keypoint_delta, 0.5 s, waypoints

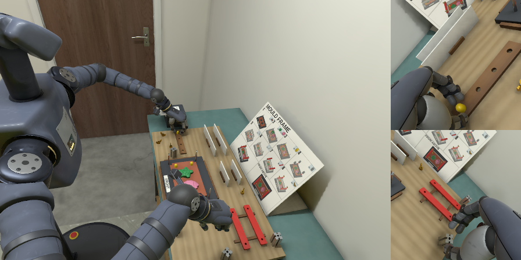R 96 663 397, 1 100 0, 91 -1 42, 24, tips 15 27 124, 24 66 125, 6 67 125, -10 40 66, -21 40 59. L -35 808 1013, 3 100 0, -99 3 10, 20, tips 15 -29 124, 24 -64 126, 6 -64 125, -10 -40 66, -21 -39 60. Base. Camera 847, 4 62 79, 100 -7 0

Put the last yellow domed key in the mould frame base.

R500500500496500498504500502t500500500m500500500r500500500l499500500 L500500500511500499489501502t500499499i500511500m500510500r500500500l500500500 B500500500
